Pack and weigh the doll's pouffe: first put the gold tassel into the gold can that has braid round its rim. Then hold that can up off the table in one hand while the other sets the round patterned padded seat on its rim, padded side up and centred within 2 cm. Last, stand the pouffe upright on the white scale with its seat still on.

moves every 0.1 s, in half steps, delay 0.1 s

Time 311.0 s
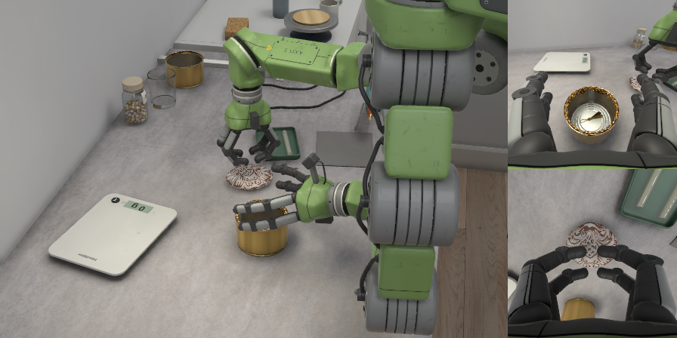C533 R493724608500600500595501533013t518485630i518514630m482514631r482486631e558647568 L500710554415526545547500588126t518574647i518426647m482426647r482574647e545680450

hold
R502498498
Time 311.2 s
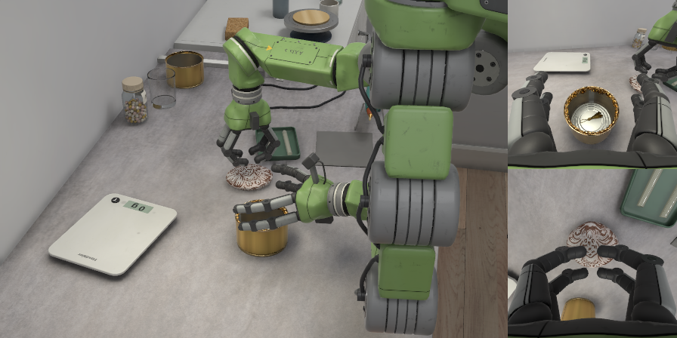C533 R493724608500600500595501533013t518485630i518514630m482514631r482486631e558647568 L500710554415526545547500588126t518574647i518426647m482426647r482574647e545680450

hold
Rm500501500
Rt500493507i500507507m500507507r500493507
Rt500478515i500525516m500525516r500475516
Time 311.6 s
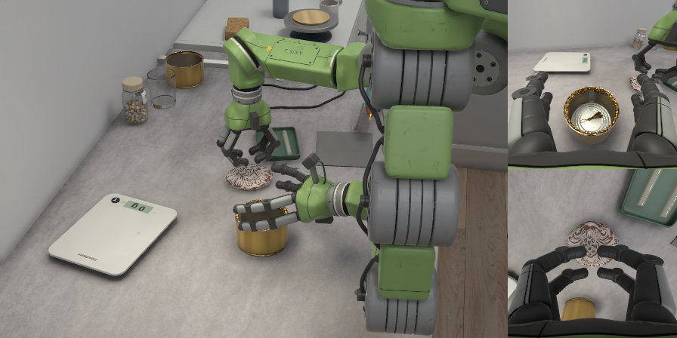C533 R493724608500600500595501533013t518485631i518515631m482515631r482486631e558647568 L500710554415526545547500588126t518574647i518426647m482426647r482574647e545680450

Rt500456517i500540517m500540517r500460517
Rt500454509i500546509m500546509r500454509
